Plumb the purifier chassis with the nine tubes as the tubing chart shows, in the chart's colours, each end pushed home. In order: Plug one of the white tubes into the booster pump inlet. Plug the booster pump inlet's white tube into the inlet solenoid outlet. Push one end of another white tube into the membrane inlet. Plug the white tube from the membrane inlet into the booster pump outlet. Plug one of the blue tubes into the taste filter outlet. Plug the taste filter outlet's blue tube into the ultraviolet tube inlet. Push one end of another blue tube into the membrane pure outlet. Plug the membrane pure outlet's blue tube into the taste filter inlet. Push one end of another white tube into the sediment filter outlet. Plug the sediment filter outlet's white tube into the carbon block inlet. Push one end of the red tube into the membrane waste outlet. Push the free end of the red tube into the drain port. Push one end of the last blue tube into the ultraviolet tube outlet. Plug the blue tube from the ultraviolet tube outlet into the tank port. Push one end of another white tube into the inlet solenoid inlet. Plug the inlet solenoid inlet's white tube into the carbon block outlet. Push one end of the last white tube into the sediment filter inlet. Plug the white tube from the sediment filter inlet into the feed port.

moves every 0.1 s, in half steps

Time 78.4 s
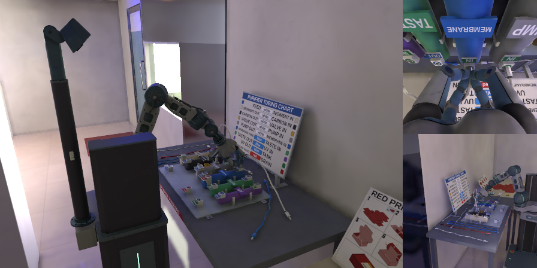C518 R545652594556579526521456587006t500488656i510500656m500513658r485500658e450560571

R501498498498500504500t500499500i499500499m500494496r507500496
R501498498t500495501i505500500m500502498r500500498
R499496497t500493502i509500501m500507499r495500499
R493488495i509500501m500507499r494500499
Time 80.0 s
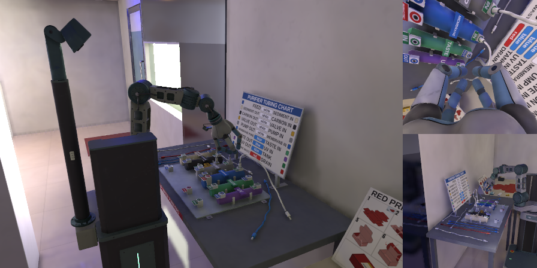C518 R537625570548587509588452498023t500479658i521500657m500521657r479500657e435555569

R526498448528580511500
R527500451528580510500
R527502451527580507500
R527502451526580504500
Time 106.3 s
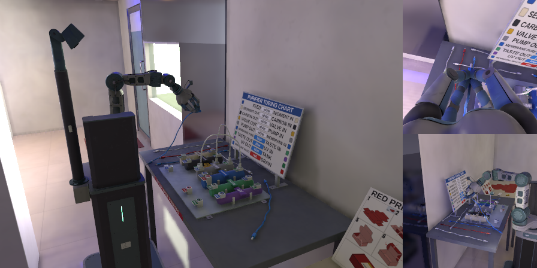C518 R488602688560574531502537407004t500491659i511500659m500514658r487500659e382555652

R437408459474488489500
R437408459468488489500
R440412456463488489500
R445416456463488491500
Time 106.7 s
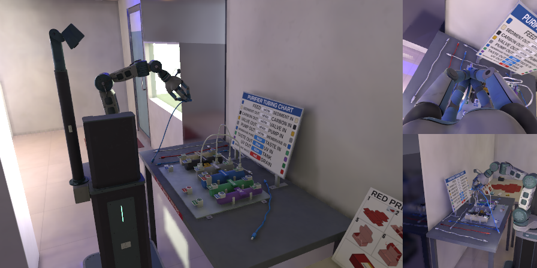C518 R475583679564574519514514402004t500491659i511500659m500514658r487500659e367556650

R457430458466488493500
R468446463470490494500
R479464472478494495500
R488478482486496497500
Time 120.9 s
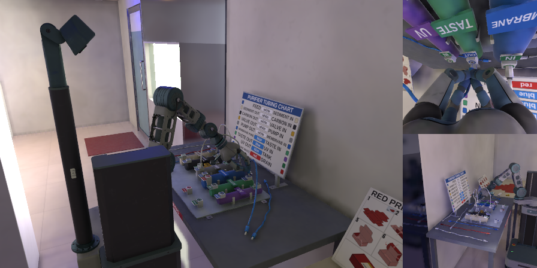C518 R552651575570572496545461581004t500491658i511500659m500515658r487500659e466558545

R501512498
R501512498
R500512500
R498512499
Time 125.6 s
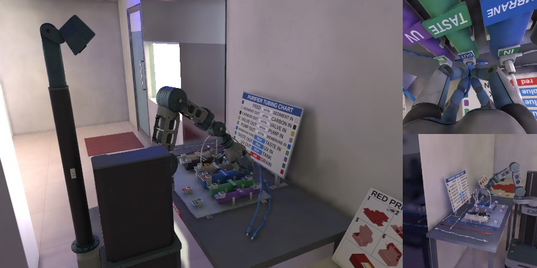C518 R555653576560580505550457575012t500483658i516500658m500514659r486500660e470558539

Rt500502499i497500499m500496498r506500497
Rt500506497i491500496m500489494r513500493
Ri491500496
hold
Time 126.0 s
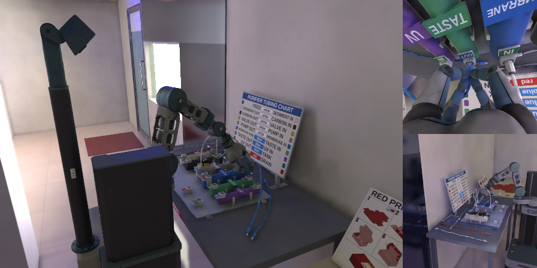C518 R555653576560580505550457575008t500487656i513500657m500513658r487500659e470558539

R500502500498498499500t500503499
R494502500
R489502500
R491502501
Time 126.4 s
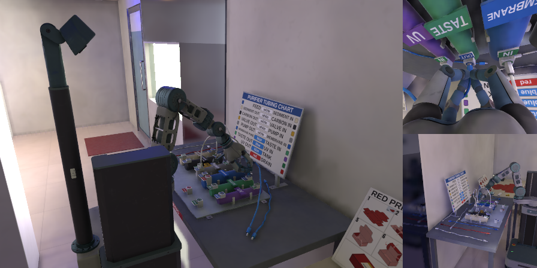C518 R554653575560580505550458576006t500488655i511500656m500513658r487500659e469557539

hold
hold
R498502499
R500508500
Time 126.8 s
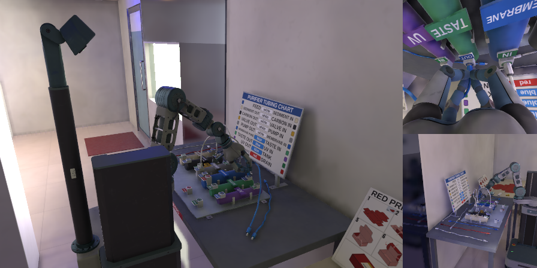C518 R553653575560580505550458576006t500488655i511500656m500513658r487500659e469557539

R500512500
R500518500
R498522499
R498524499
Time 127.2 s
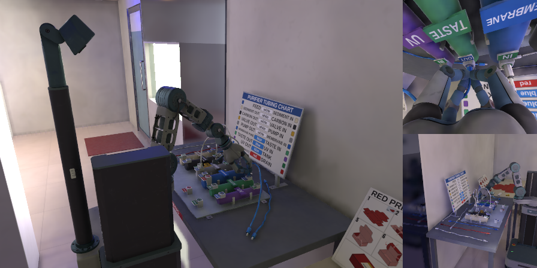C518 R553654576561579506549457576006t500488655i510500655m500513658r487500659e469558539

R499524497
R501524498
hold
R498516499
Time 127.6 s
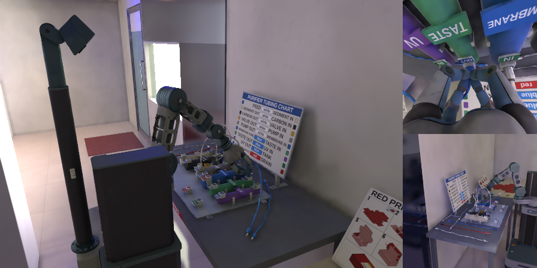C518 R553655576561579506549457576006t500488656i511500655m500513658r487500659e470558540

hold
hold
hold
R500500500499500502500t500501500i497500499m500492496r511500495
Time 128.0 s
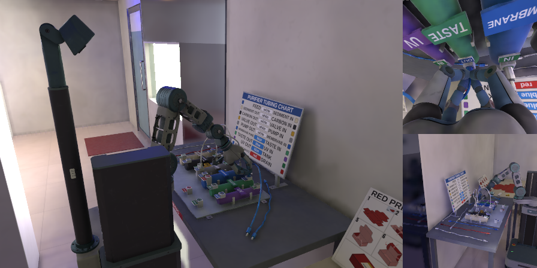C518 R553655576561579506549457576006t500488656i510500655m500513658r487500659e470558540

R501498498t500497501i502500500m500497497r504500497
R501500498t500493501i507500501m500504498r496500498
R498498499499500502500t500492502i509500502m500507500r493500499
R492490499i510500502m500507500r493500499
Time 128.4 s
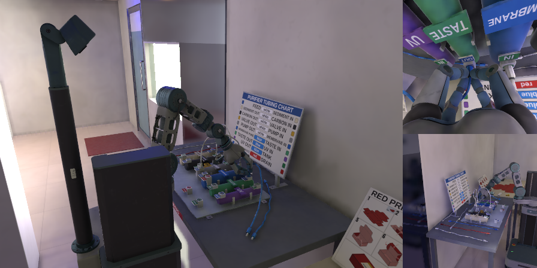C518 R553655575560580505550458576015t500482657i516500656m500516657r483500658e470558539

R481474499i506500501r494500499
R467446497497500501500t500499500i502500501m500502500
R455426493497496503500r497500500
R456428469491480511500i499500500r500500501
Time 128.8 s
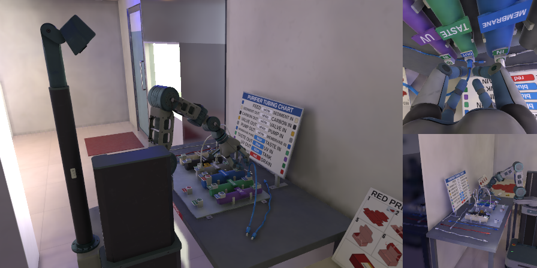C518 R547644575559580505549459577022t500480658i521500658m500521658r478500657e460555533

R470444440485464522500r502500501
R490470414483450521500
R502494401484442513500
R506506395478440506500
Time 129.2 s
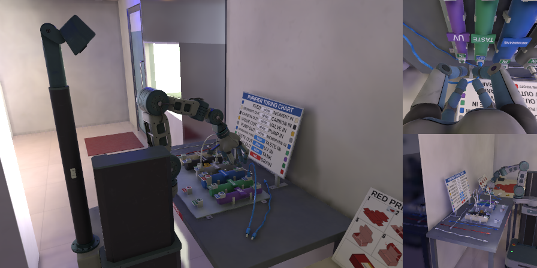C518 R543637559546588513524473593023t500480658i520500658m500521658r479500658e454555516

R508510395471442501500
R506514401468442500500
R506518401468442500500
R509522400468444500500
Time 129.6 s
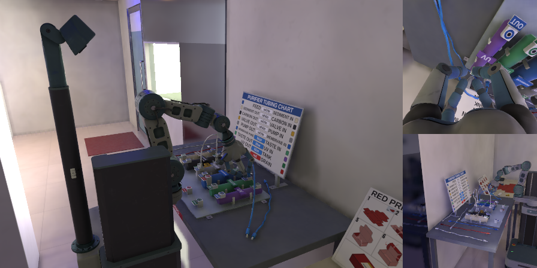C518 R544640537540591512481496598023t500480658i520500658m500521658r480500658e454556506

R508528402469446502500
R508532412461456516500
R507534425451468530500
R510538444444482542500
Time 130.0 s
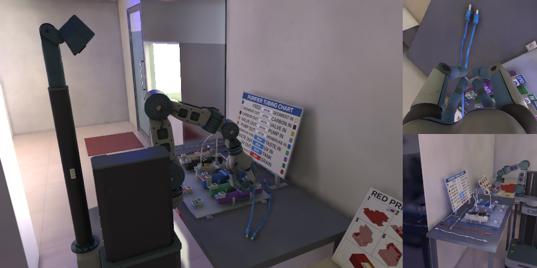C518 R545647517527596497449517584023t500480658i520500658m500521658r480500658e463555504

R508540454444492548500
R505540467452498543500
R501540477463500532500
R500534485477500519500
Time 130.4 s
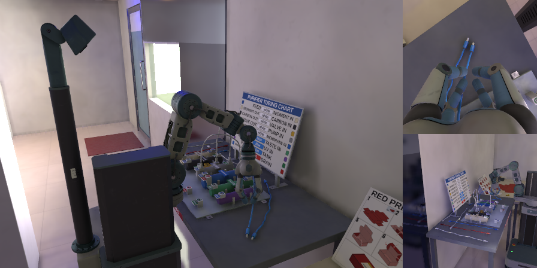C518 R546655508498594465438526574023t500480658i520500658m500521658r480500658e488559517

R499526491488502508500
R500514496495502502500
hold
hold
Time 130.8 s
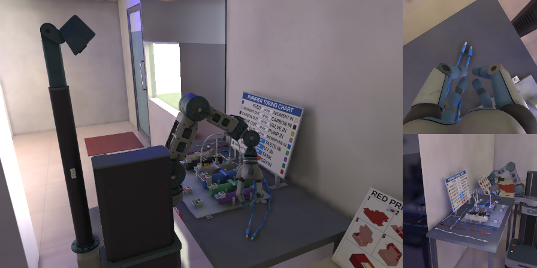C518 R546659506494592461438527573023t500480658i520500658m500521658r480500658e493561519

hold
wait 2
R499500502
hold
hold
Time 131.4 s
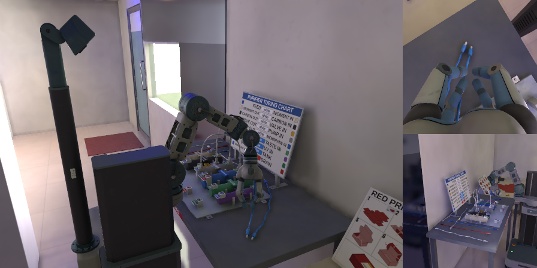C518 R546659507494592461438527573023t500480658i520500658m500521658r480500658e493561519

hold
R500502494
R500508485500502500500
R499518470500510500500
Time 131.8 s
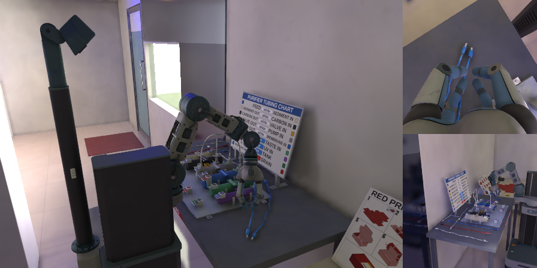C518 R546660504494592461439528574023t500480658i520500658m500521658r480500658e493561519

R500526459500518500500
R496530451501522498500
R492534451501524498500
R490536457501518498500
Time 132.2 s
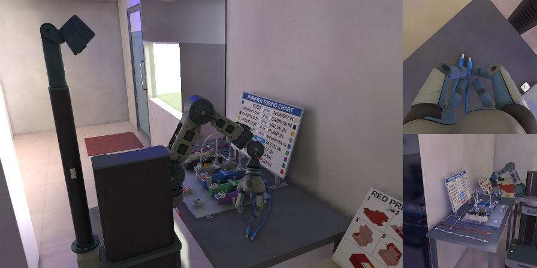C518 R544667494488592462452528583023t500480658i520500658m500521658r480500658e497563515

R490538466
R493536480500502500500
R496530490
R500522496
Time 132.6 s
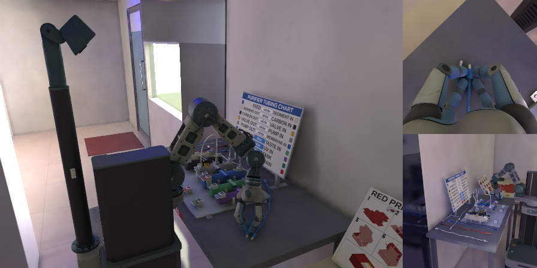C518 R543674490487592462453528584023t500480658i520500658m500521658r480500658e501565513

R500514500
hold
R500500500
hold
